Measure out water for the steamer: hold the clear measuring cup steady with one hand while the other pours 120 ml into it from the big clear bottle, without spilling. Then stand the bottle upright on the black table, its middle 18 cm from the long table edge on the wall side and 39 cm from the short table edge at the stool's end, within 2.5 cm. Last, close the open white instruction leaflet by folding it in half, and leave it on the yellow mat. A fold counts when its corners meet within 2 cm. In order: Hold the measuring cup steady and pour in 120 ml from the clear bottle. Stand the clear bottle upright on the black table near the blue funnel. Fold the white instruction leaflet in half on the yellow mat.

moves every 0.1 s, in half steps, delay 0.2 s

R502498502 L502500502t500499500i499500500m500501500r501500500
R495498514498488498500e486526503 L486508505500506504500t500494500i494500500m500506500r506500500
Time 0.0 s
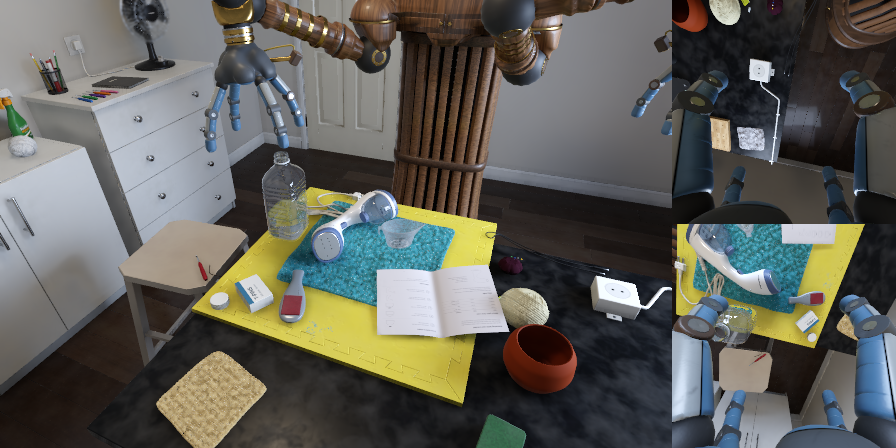C534 R455577464507599490422499438196t500390679i609500679m500609679r391500679e437524574 L686573456497599488449508585195t500610679i610500679m500390679r390500679e588522484

R484500533494472494500e466556523 L461520509501514508500t500488500i488500500m500512500r512500500
R473504548489460491500e457562541 L437528513499520510500t500489500i488500500m500512500r512500500
R470506554487454489500e460554551 L427532515499524512500t500491500i489500500m500511500r511500500
R472508556485450489500e464552553 L425534515499526516500t500494500i489500500m500511500r511500500
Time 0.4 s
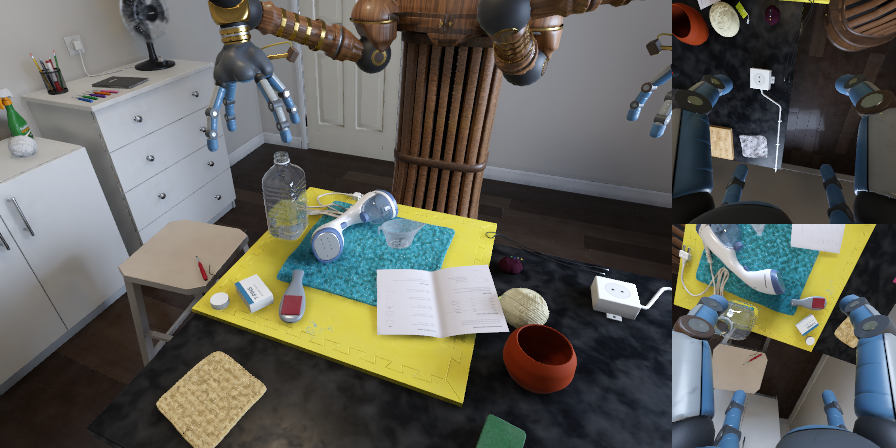C534 R453577468512599488432499427196t500390679i609500679m500609679r391500679e433529577 L680577457492599489455506589182t500601679i601500679m500399679r399500679e586521485

R474510554483448487500e468550554 L423538514499526518500t500495500i489500500m500511500r511500500
R476512550481448487500e472552552 L421540514499526518500t500495500i489500500m500511500r511500500
R476516550479448487500e473564548 L419542514499526518500t500493500i489500500m500511500r511500500
R475520548477450488500e477574540 L419542514497528520500t500492500i489500500m500511500r511500500
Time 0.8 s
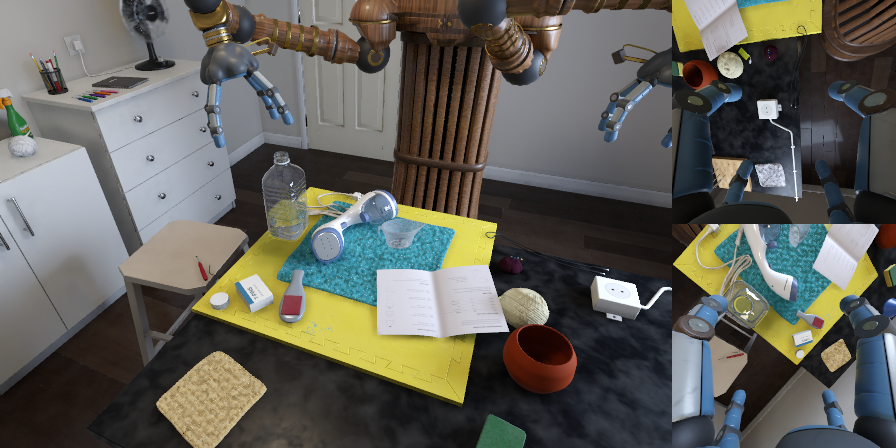C534 R447579480526595482464492407196t500390679i609500679m500609679r391500679e424540591 L662585460479597491472503596160t500592679i587500679m500413679r413500679e578520492

R477520544473452488500e481578536 L419542514496528522500t500491500i495500500m500505500r505500500
R481524541471452488500e485584537 L419542516494526523500t500491500i496500500m500504500r504500500
R481526541469454488500e488586531 L421542514494526523500t500491500i498500500m500502500r502500500
R481530539467456488500e494588525 L419542514494526523500t500500499i493500500m500507500r507500500e483496519
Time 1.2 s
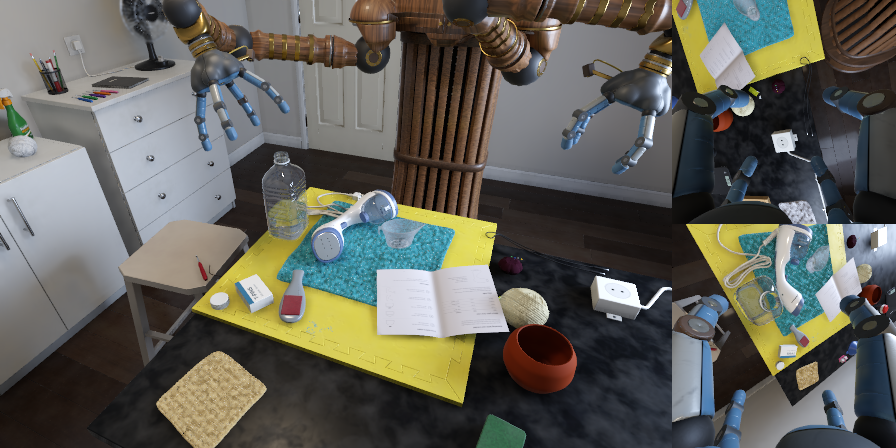C534 R441584490542588477500475403196t500390679i609500679m500609679r391500679e419556603 L642594463463593494493503600139t500582679i577500679m500423679r423500679e572518499

R485534535467456488500e499586520 L419542514492526523500t500492500i480500498m500520498r520500498e485502521
R484536533465458489500e503588516 L419542514492524523500t500499500i500500499m500500499r500500499e487504519
R486534531461460489500e507586512 L421540514490524525500t500497500i505500500m500495500r495500500
R486540529459462491500e511586511 L421544516490524525500t500501500
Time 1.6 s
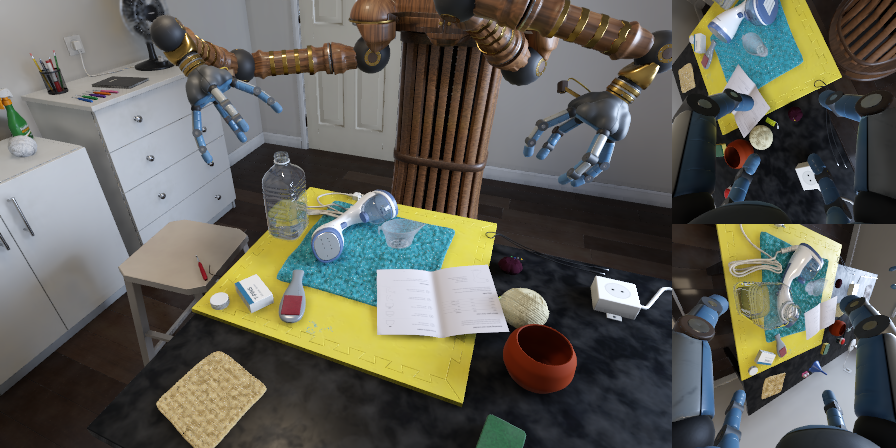C534 R437590498558577473528450418196t500390679i609500679m500609679r391500679e417575610 L623603466447585498512510599120t500575679i565500678m500435678r435500678e568517504

R488542527457462491500e515582507 L419542516488522525500
R490544525455464491500 L419542514486520523500i502500500
R490550523455468493500 L419542514486520523500m500499500r499500500
R489552521453470493500 L419544514486520523500
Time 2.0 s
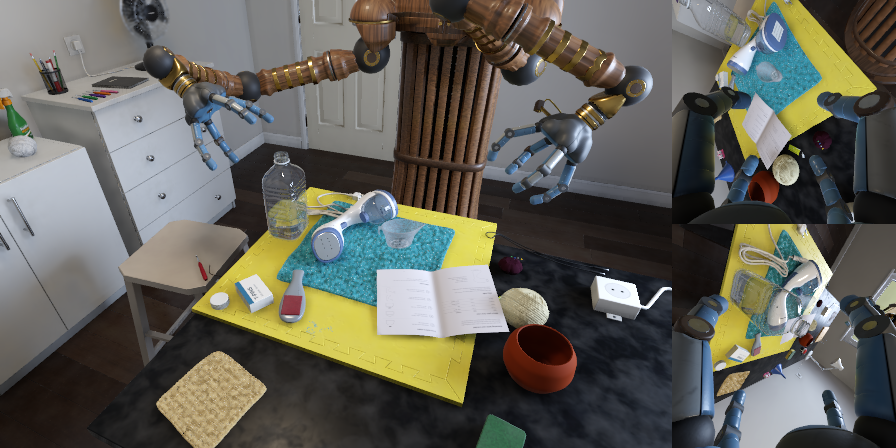C534 R434599504572562469543425450196t500390679i609500679m500609679r391500679e419594614 L604612470433574502526522594129t500575679i574500679m500426679r426500679e566517506

R493554519451470494500 L419544514486520523500e486524499
R495558516452472496500e526562496 L421542514484518523500e486524497
R495560514452476498500e522550500 L421542514484516523500e484530499
R495560514450478498500e520542503 L425540513484516521500e480534501
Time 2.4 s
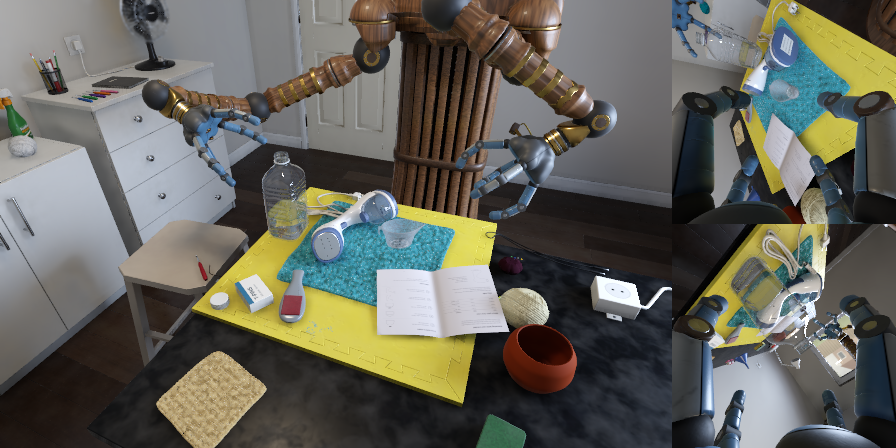C534 R432611508582546467546412492196t500390679i609500679m500609679r391500679e425613615 L584622473422562506536537586129t500575679i575500679m500426679r426500679e562521506

R497564512450480498500e518534499 L427538513483514519500e482534503
R499560508452482499500e519534491 L433536511483512519500
R500558506456486501500e523540482 L439534510485510517500
R502552502462488501500e517528483 L446530508487508515500
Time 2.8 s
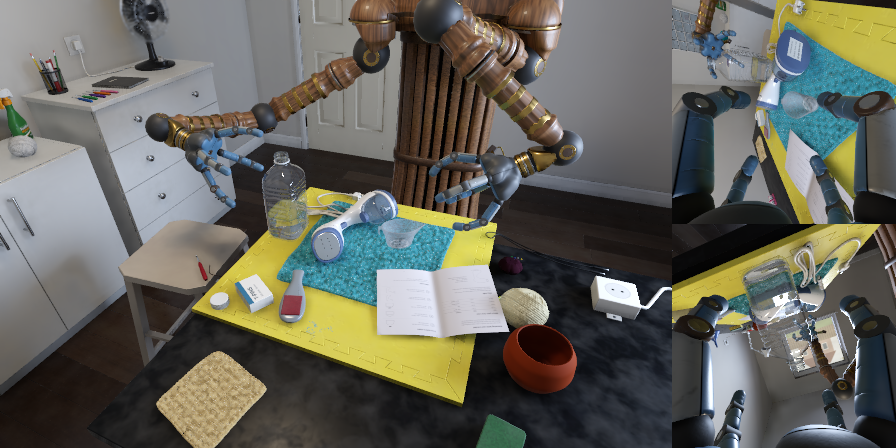C534 R431625511589531466542416534196t500390679i609500679m500609679r391500679e430623616 L567630476414549509538553576129t500575679i575500679m500426679r426500679e558528507

R502546504466490500500e507512489 L453526509489508513500
R502530504478494502500e502502494 L468516506493506509500
R502510502492498501500e500498494
Re498494494
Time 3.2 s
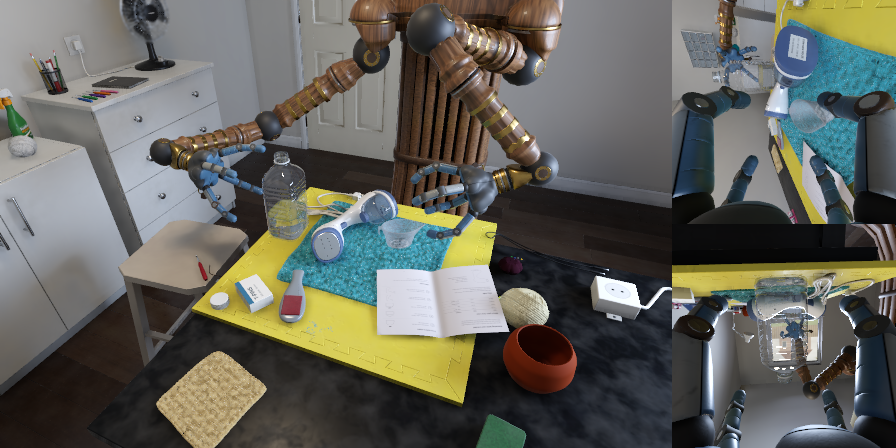C534 R431636511592521466538429560196t500390679i609500679m500609679r391500679e434630614 L554636478409541511537564567129t500575679i575500679m500426679r426500679e555534507

R504498500500500502500
R502498502
R502498502
hold
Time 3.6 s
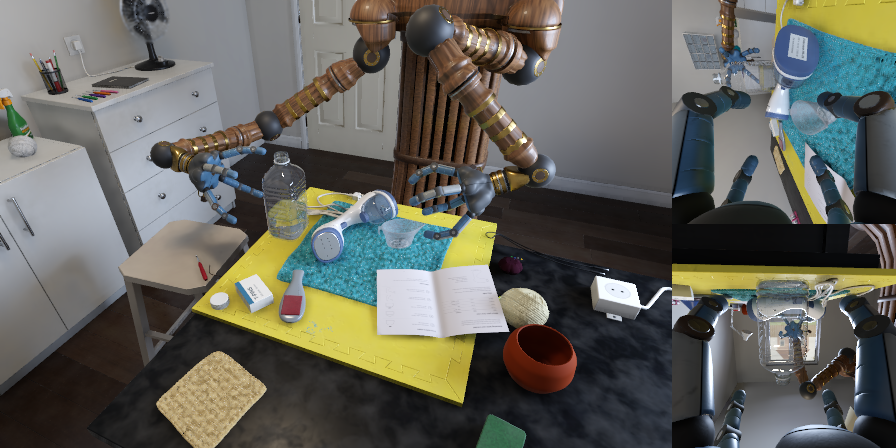C534 R431636511592521466538431561196t500390679i609500679m500609679r391500679e434630614 L554636478409540511537564567129t500575679i575500679m500426679r426500679e554535507

hold
R504494502 L504498502
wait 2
R506498500 L500500502i499500500m500501500r501500500
R525502492 L488510501t500495500i495500500m500505500r505500500
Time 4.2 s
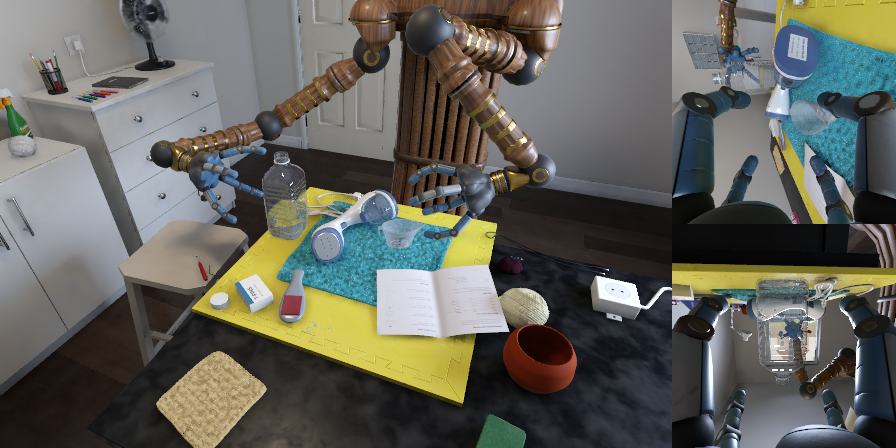C534 R431636511592521466538431561196t500390679i609500679m500609679r391500679e434630614 L554636478409540511537564567129t500575679i575500679m500426679r426500679e554535507

R545508485 L474520502
R555512480e516524499 L466524502t500495500i495500500m500505500r505500500
R559510478e516524499 L466524500t500497500i495500500m500505500r505500500
R561508478e518526497 L468522502t500490498i485500498m500515498r515500498
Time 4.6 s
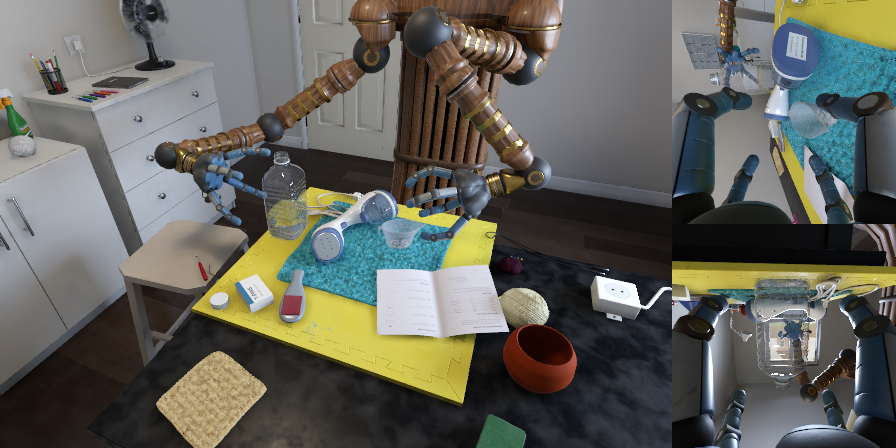C534 R436637509592521467538431561196t500390679i609500679m500609679r391500679e436633614 L551639478409540511537564567123t500571679i571500679m500429679r429500679e553536508

R561508480e520526497 L470518504t500497500i496500500m500505500r505500500
R555506482e518522495 L476514504t500501500i503500500m500497500r497500500
R549504484e516518495 L480512503t500505501m500492501r492500501
R543502487e512514495 L484508503
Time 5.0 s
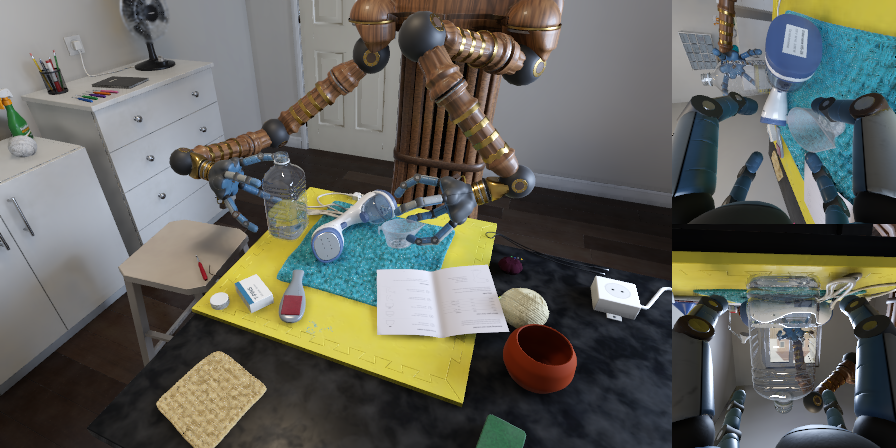C534 R448640504592521467538431561196t500390679i609500679m500609679r391500679e440638615 L543644478409540512537564567104t500563678i561500678m500439678r440500678e550539511

R537500487 L488506503
R529498492 L494502502
R522498494 L498500500498500500500
R514498497
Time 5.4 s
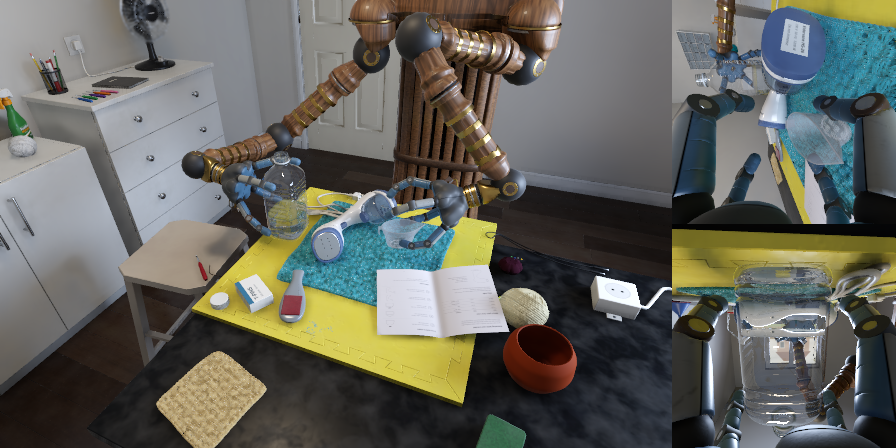C534 R458641501592521467538431561196t500390679i609500679m500609679r391500679e443642615 L539646479409540511537564567116t500568679i568500678m500432679r432500679e549539512

L502498502
hold
hold
Rt500503500i497500500m500498500r502500500 Lt500497500i497500501m500503500r503500500
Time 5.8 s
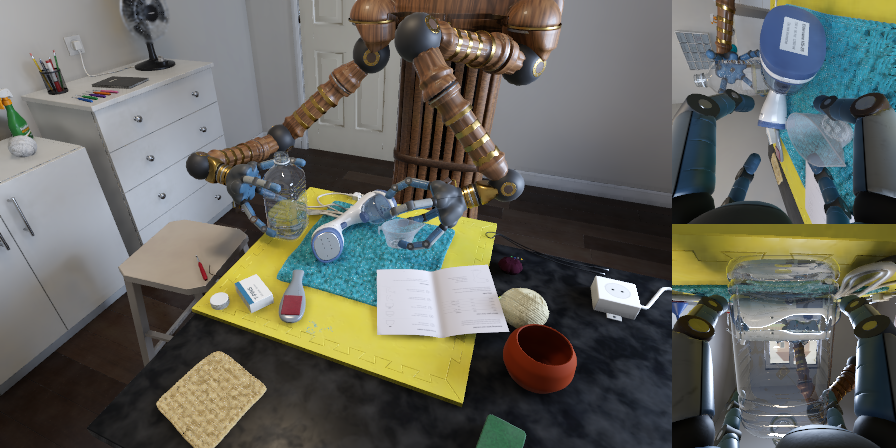C534 R460641500592521466538431561196t500390679i609500679m500609679r391500679e444643614 L538646479409541511537565567116t500568679i568500678m500432679r432500679e549539513

Rt500508500i492500500m500492500r508500500 L502502500t500491500i492500501m500508500r508500500
Rt500512500i488500500m500488500r512500500 Lt500488500i488500500m500512500r512500500
Rt500510500i489500500m500489500r511500500 L502502502t500499500i498500500m500502500r502500500
Rt500508500i489500500m500489500r511500500 L502500502t500493498i489500498m500511498r511500498
Rt500505500i489500500m500489500r511500500 Lt500497500i498500500m500502500r502500500
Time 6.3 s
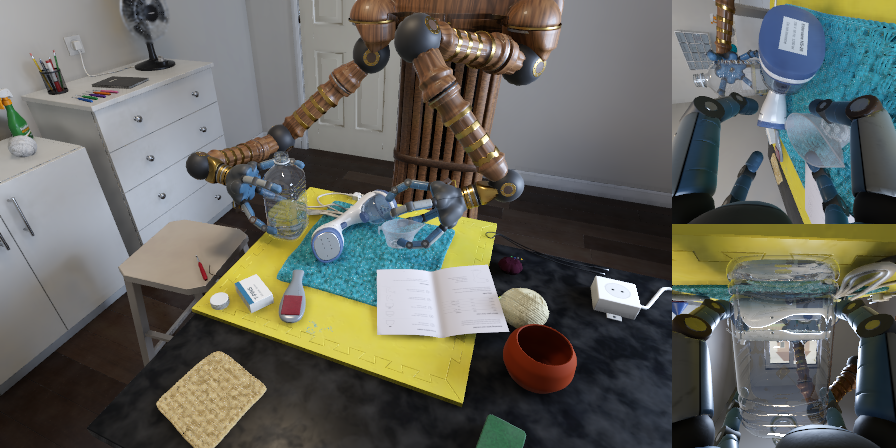C534 R460641500592521466538431561179t500401679i599500679m500599679r401500679e444643615 L538647478409541511537565567099t500559679i560500679m500440679r440500679e549540513

Rt500505500i489500500m500489500r511500500 Lt500495500i495500500m500505500r505500500
Rt500506500i496500500m500489500r499500500 Lt500495500i492500499m500508499r508500499
Rt500500501i495499501m500495501r506500501 Lt500487497i479500495m500520495r521500495
Rt500510502i479499501m499480501r523501501 Lt500483495i476500493m500524493r524500493
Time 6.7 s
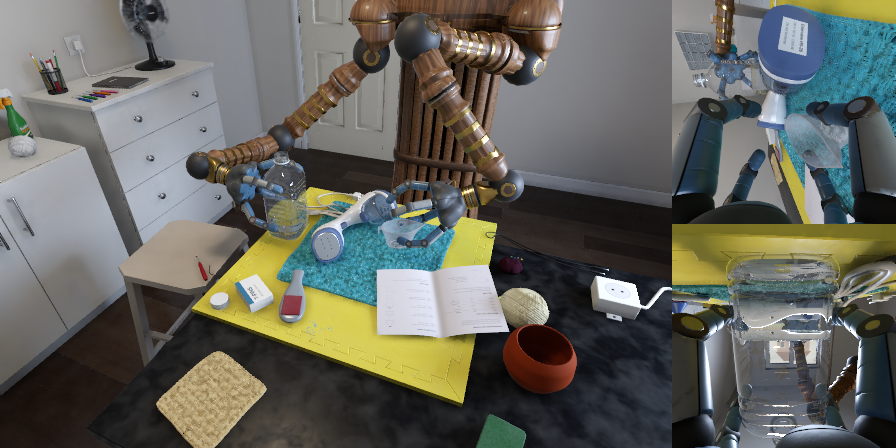C534 R460641500592521466538431561162t500407679i589501679m500589679r409500679e444643614 L538647479409541511537565567091t500556679i556500679m500444678r444500679e549540513

Rt500521502i464499499m499465499r539501499 Lt500490497i489500497m500511497r514503497
Rt500525501i460498498m499460498r542501498 Lt500492499i499500501m500501501r508510499
Ri464495497m496464497r542503497 Lt500495499i510500504m500491504r503512500
Rt500524500i466492497m492467497 Li513500504m500487504r505511499
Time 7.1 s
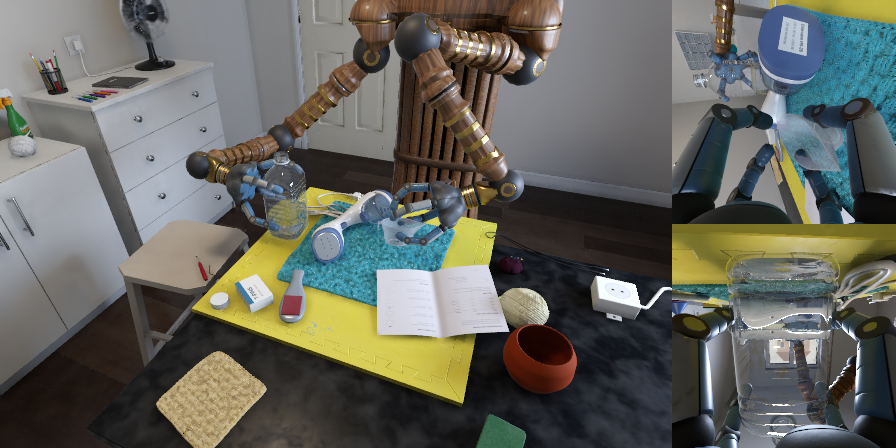C534 R460640500592521466538431561155t500409680i584504680m504583680r411498679e444643615 L538647479409540511537565567065t500550677i535500673m500465673r455492676e549540513

Ri466490497m490467497r536510497 Lt500493498i514500504m500487504r507508498
Ri466488497m489467497 Li514500503m500486503r509506497
Rt500523501i466487497r535511498 Li514500503m500486503
Ri466486497m488467497r535512497 Lt500494498i514500502m500486502r510505497
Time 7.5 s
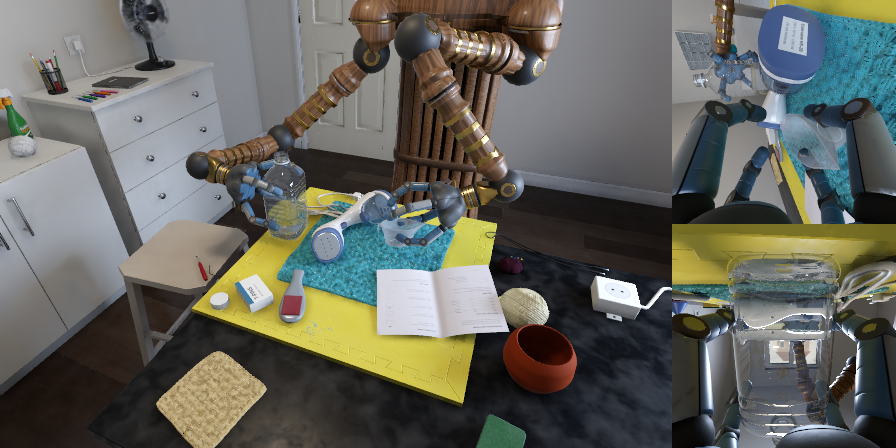C534 R460641500592521466538431562152t500410680i583505680m505582680r416494680e444643614 L538647479409541511537565567080t500551678i549500678m500451678r452496678e549540513

Ri466485497m487467497r535513497 Li514500502m500486502
Ri466484497m486467497r536514497 Lt500494499i514500501m500486501
Ri466482497 Li514500500m500486500
Li515500500m500485500
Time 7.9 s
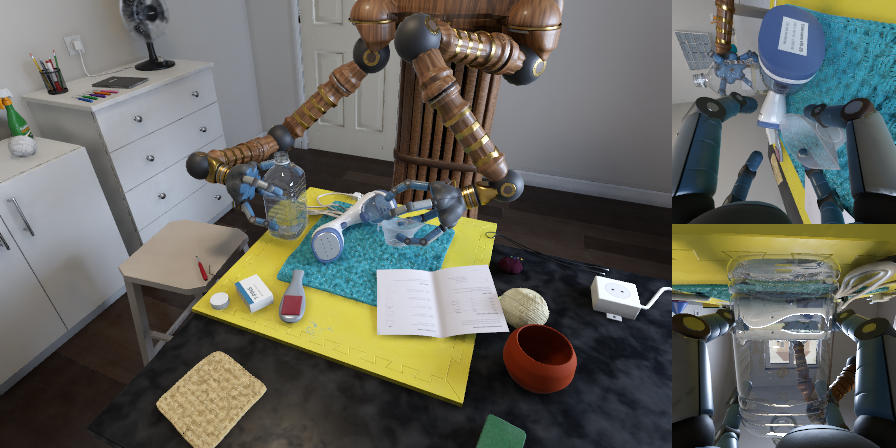C534 R460641500592521466538431562153t500410680i583505680m505582680r416495680e444643614 L538647479409541511537565567097t500551678i566500681m500435681r453495677e549540513

Ri466480497m484467497r536516497 Li515500499m500485499
hold
Ri467478496m483467497r537518497
Li513500498m500487498
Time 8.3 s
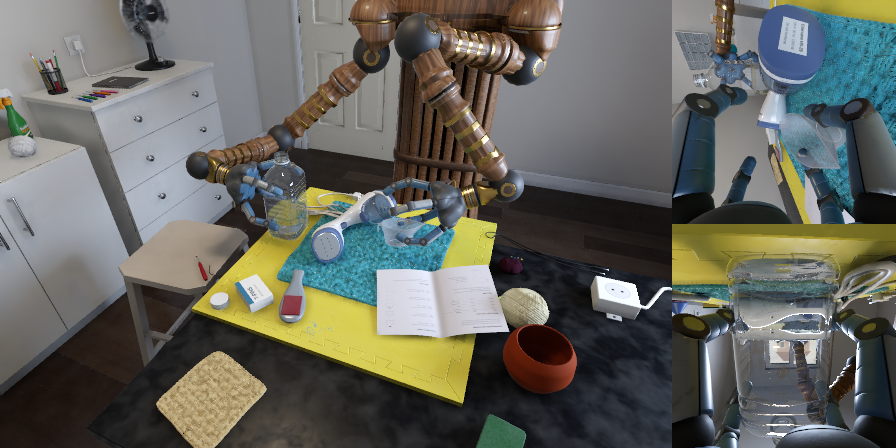C534 R460641500592521466538431561153t500410680i583504680m505582680r416495680e444643614 L538647479409541511537565567115t500551679i583500681m500417681r453495677e549540513

Rt501522501i467477496m482468497r537519496 Li515500497m500485497
Rt501522501i467476496m481468497r537520496 Li515500497m500485497
Li514500496m500486496
Rt501523501m480468496r536521496 Li514500495m500486495
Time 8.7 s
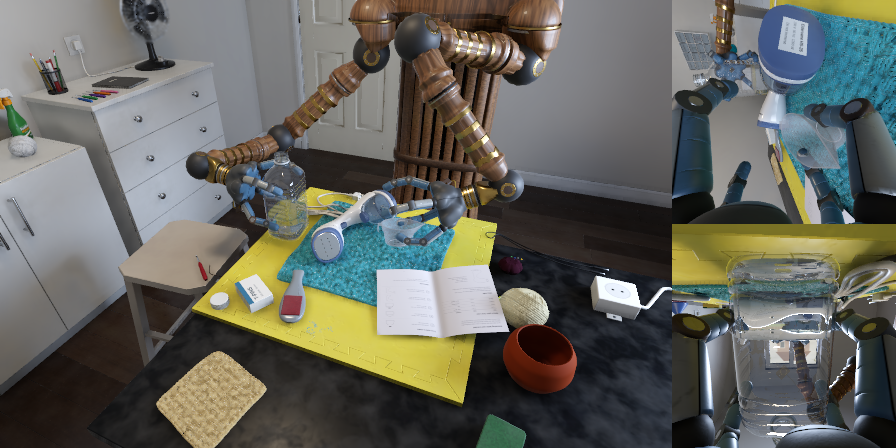C534 R460641500592521466538431561153t500410680i583504680m505582680r416495680e444643614 L538647479409541511537565567128t500551679i597500679m500403679r453495677e549540513

Li514500495m500486495
Rt501523501i468476496m478468496r536522496 Li514500494m500486494
Li514500494m500486494
Li514500493m500486493
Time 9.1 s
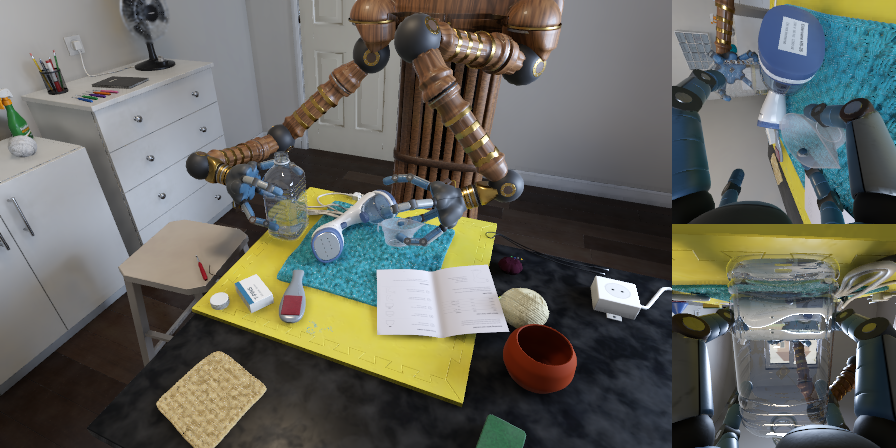C534 R460641500592521466538431561153t500410680i583504680m505582680r416495680e444643614 L538647479409541511537565567145t500551679i613500674m500387674r453495677e549540513

Rt501522501m477467496r536524496
hold
Rt501522501m476467496r536525496
Rt501522501m475467496
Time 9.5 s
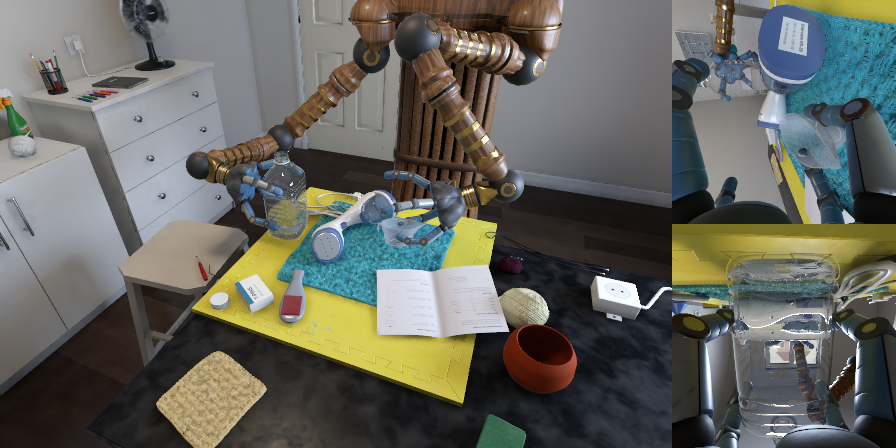C534 R460641500592521466538431561153t500410680i583504680m505582680r415496680e444643614 L538647479409541511537565567159t500551679i628500667m500372667r453495677e549540513

R502496502t501522501
R504480502t501522501m475466495 L502500500502500500500
R504460500t501522501 L502502500504500498500
R502442498500500504500t501523501e478472496
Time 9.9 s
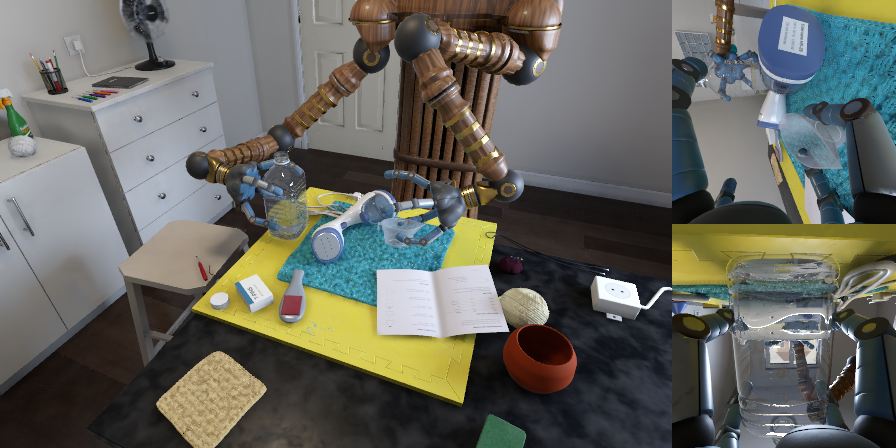C534 R460640500592521467538431561153t500410680i583504680m505582680r416496680e444643614 L538647479409541511537565567160t500551679i629500666m500371666r453495677e549540513

R502430496499500508500t501523501e470462496 L504500502502500498500
R499422492499502514500t501523501e465454492
R501418486499502520500t501523501e461444487 L502502500504500500500
R507418481498504526500t502523501e459436485
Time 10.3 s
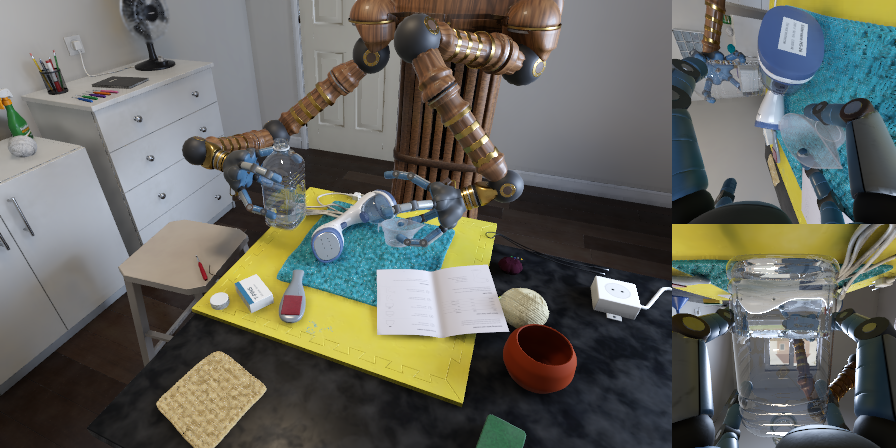C534 R460628499591525466541432561153t500410680i583504680m505582680r416496680e440639614 L538648479410542512538562568160t500551679i629500666m500371666r453495677e549540513

R516424477498504530500t502523501e461434483 L502502500502500498500
R532438474498504532500t502523501e466440480 L502500502502500498500
R546456473496504532500t502523501e474450480 L504500500504500498500
R564476473496504532500t502523501e483460481 L504502500
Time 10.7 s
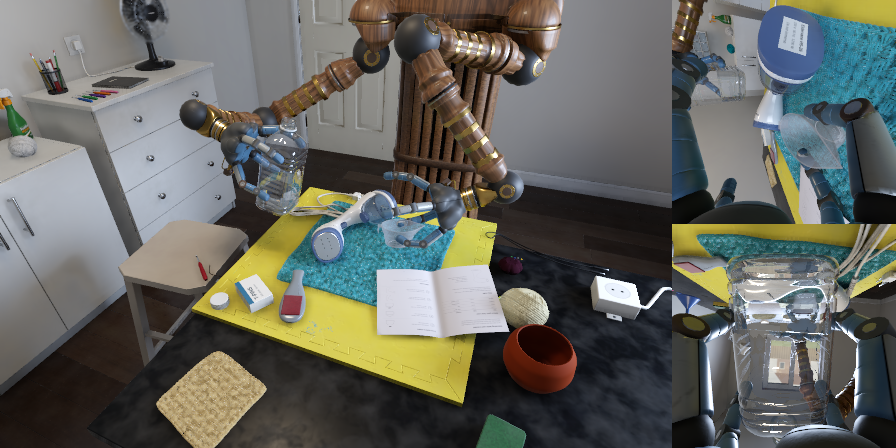C534 R462613494583543464556443560153t500410680i583504680m505582680r416496680e431625612 L538648478410543513539561569160t500551679i629500666m500371666r453495677e549540513

R578490472496504532500t502523501e488466477 L502502500502500498500
R584496470496504534500t502523501e490468469
R584498470496504534500t502523501e487462465 L502500502502500500500
R582498472496504532500t502523501i467476496e489454455
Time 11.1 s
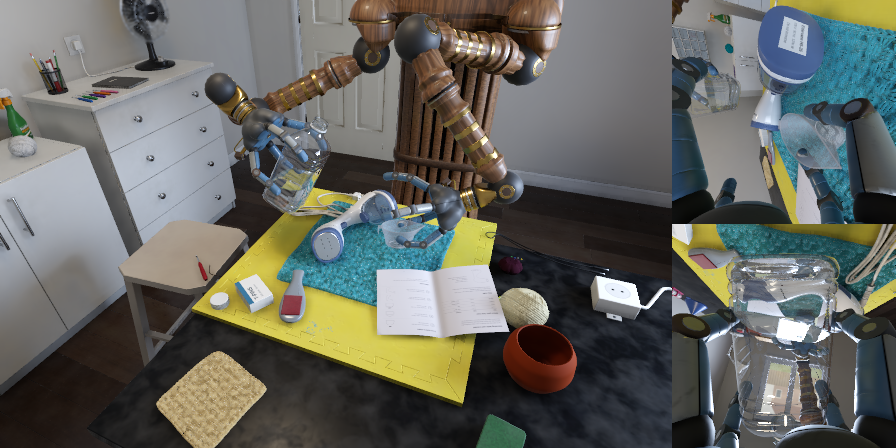C534 R476610487569562461570460559153t500410680i583504680m505582680r416496680e427615608 L538649478411544514540558571160t500551679i629500666m500371666r453495677e549540513

R580500474496504532500t502523501e490450451 L504500500
R573504479496502534500t502523501e492448448
R561510484496502534500t502523501e496448448
R545518489496502534500t502523501e497452456
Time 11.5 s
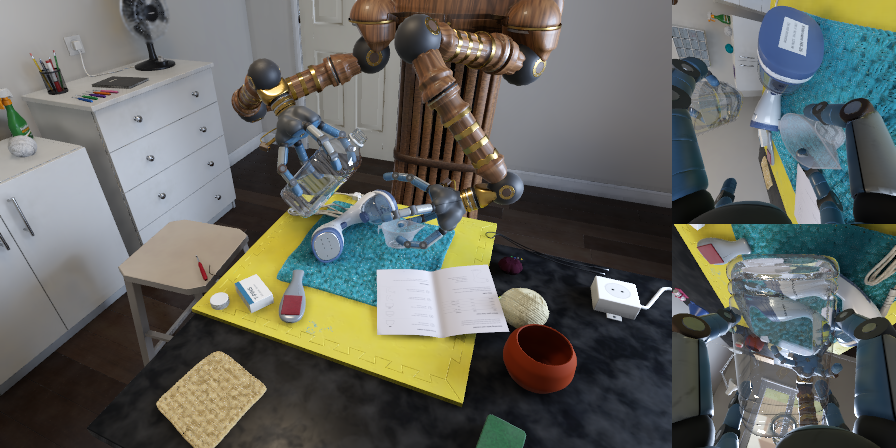C534 R493612480550576458579480558153t500410680i583504680m505582680r415496680e424606598 L538649478411544514540558571160t500551679i629500666m500371666r454494677e549540513

R534522496498500534500t502523501e499454458
R526526500498500534500t502523501e501456460
R522528502499500536500t502523501 L502498502
R516528503500500534500t502523501
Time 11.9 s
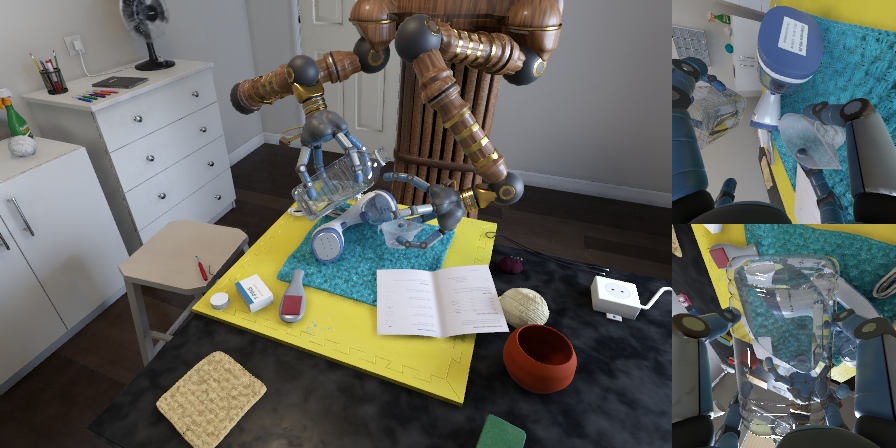C534 R501617478530585457582501558153t500410680i583504680m505582680r415496680e424595588 L538649478411544514540558571160t500551679i629500666m500371666r454494677e549540513

R514526503500500532500t502523501
R512522503498500530500t502523501
R510516503498500528500t502523501
R508512503500500526500t502522501i466476496
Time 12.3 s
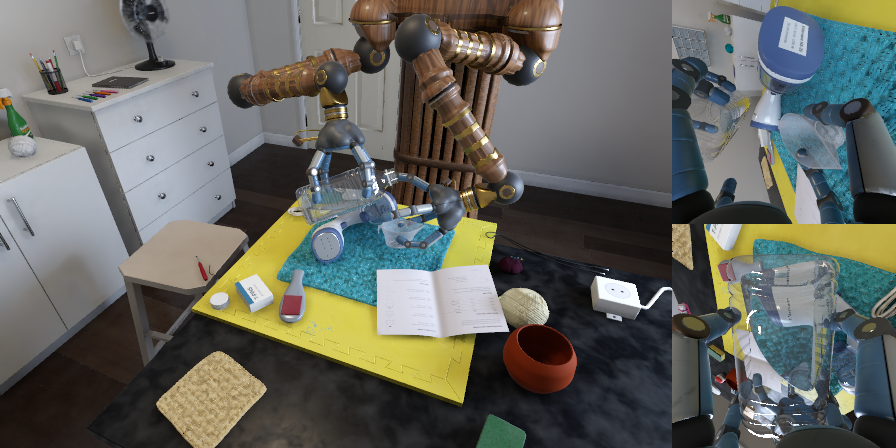C534 R504625478509590456579520557153t500410680i583504680m505583680r415496680e425587580 L538649478411544514540558571160t500551679i629500666m500371666r454494677e549540513

R506508502502500522500t502522501
R506502502501500512500t502523501
R504498502500500506500t502523501
Rt502522501
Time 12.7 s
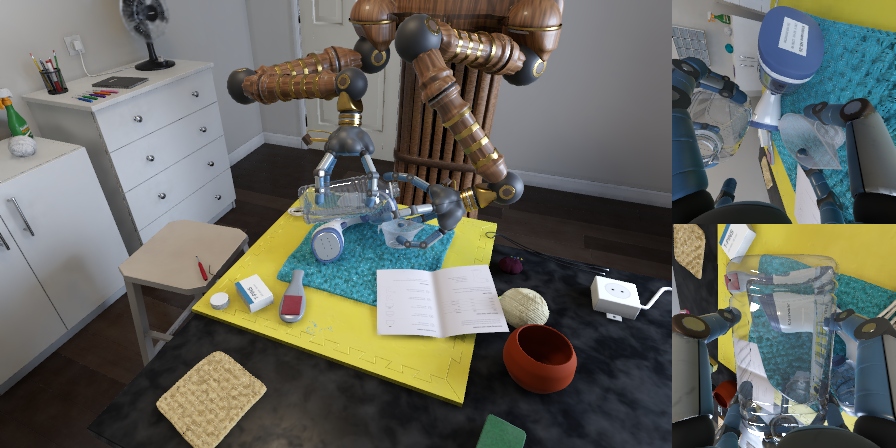C534 R504629478494590456575533557153t500410680i583504680m505583680r415496680e427581572 L538649478411544514540558571160t500551679i629500666m500371666r454494677e549540513

Rt502522501
Rt502522501
Rt502523501
Rt502523501
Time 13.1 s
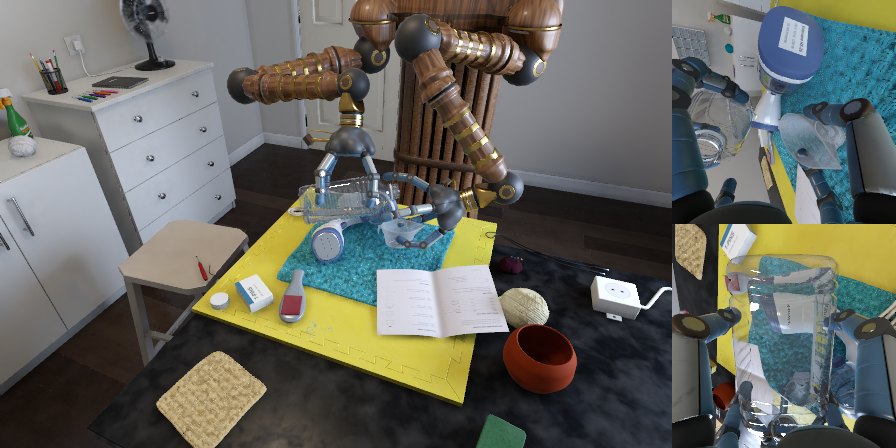C534 R504629478493590456575534557153t500410680i583504680m505583680r415496680e428581571 L538649478411544514540558571160t500551679i629500666m500371666r454494677e549540513

Rt502522501
Rt502522501
Rt502522501
Rt502523501
